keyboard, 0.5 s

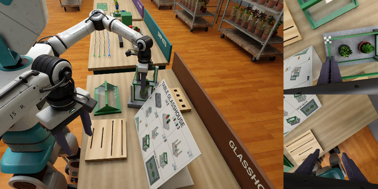R -183 466 307, 0 100 0, -55 0 -84, 72. L 27 606 765, 1 100 0, 13 0 99, 3. Base. Camera 768, 2 66 75, 100 -3 0

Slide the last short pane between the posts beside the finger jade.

L> f11 z19
